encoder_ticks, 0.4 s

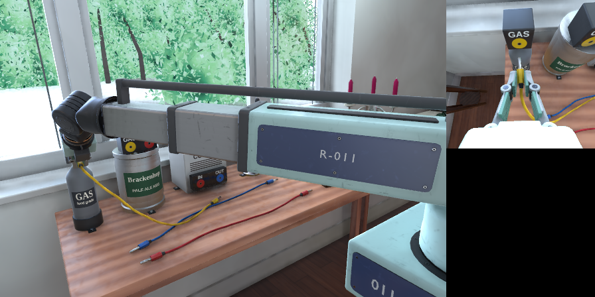R joints 56 94 108 133 -30 -55 43, 440 -750 1024, 0 -74 -67, -100 0 0, 13. Torso joints 639. Base. Camera 502 115 1269, -49 -82 -29, -85 52 -5
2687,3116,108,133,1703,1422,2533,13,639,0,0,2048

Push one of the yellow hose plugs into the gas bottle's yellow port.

2695,3121,121,146,1694,1407,2548,0,639,0,0,2048
